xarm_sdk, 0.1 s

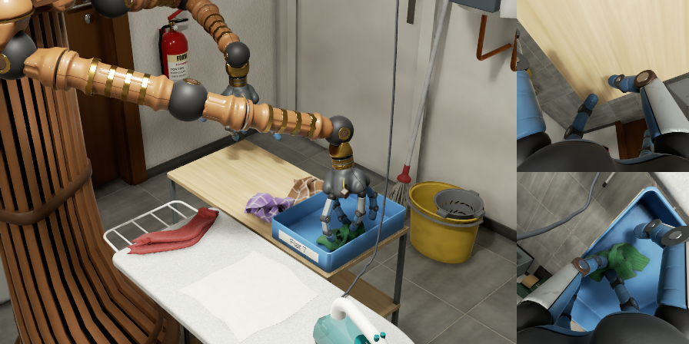R 901 55 945, 21 -12 -97, -84 49 -25, 2, tips 0 -2 178, 80 0 179, -5 19 176, -80 0 179. L 417 412 979, 0 0 -100, -15 -99 0, 34, tips 0 27 179, 146 0 157, 0 -27 179, -146 0 158. Base. Camera 1269 -1575 2124, -32 80 -52, 93 36 -2
right.set_servo_cartesian([900.8, 55.1, 944.9, -165.8, 0.0, -120.1])
right.set_gripper_position(7)
right.move_thumb(0.0, -2.0, 177.7)
right.move_index(79.6, 0.0, 178.8)
right.move_middle(-5.2, 19.3, 175.6)
right.move_ring(-79.7, 0.0, 178.6)
left.set_servo_cartesian([416.8, 412.0, 979.1, -179.8, 0.1, -8.8])
left.set_gripper_position(148)
left.move_thumb(0.0, 26.7, 178.7)
left.move_index(146.0, 0.0, 157.5)
left.move_middle(-0.3, -26.8, 179.3)
left.move_ring(-145.7, 0.0, 157.7)
base.move(0.0, 0.0, 0.0)

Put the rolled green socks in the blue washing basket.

right.set_servo_cartesian([898.4, 56.2, 943.0, -164.4, 0.0, -120.1])
right.set_gripper_position(0)
right.move_thumb(0.0, 18.7, 162.1)
right.move_index(80.1, 0.0, 178.8)
right.move_middle(0.0, -7.8, 158.0)
right.move_ring(-80.4, 0.0, 179.0)
left.set_servo_cartesian([416.8, 412.2, 979.0, -179.8, 0.1, -8.8])
left.set_gripper_position(149)
left.move_index(146.4, 0.0, 157.4)
left.move_middle(-0.3, -26.7, 179.3)
left.move_ring(-146.0, 0.0, 157.4)
